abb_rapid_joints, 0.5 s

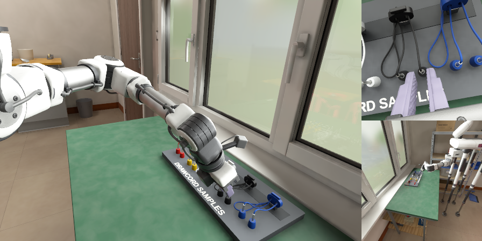R joints -46 91 105 129 -51 -73 -85, 696 -120 71, 49 -5 -87, -12 -99 0, 16. Torso joints 648. Base. Camera 319 -412 452, 55 75 -37, 81 -58 3
MoveAbsJ [-46.4,90.5,105.4,129.0,-50.5,-73.1,-84.6], vmax, fine, tool0;
g_MoveTo 15.7;
Set_torso [648.3];
Set_base [0.0,0.0,0.0];

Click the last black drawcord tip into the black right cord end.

MoveAbsJ [-45.8,94.8,99.2,126.4,-66.3,-74.5,-78.7], vmax, fine, tool0;
Set_torso [644.3];
Set_base [0.0,0.1,0.0];
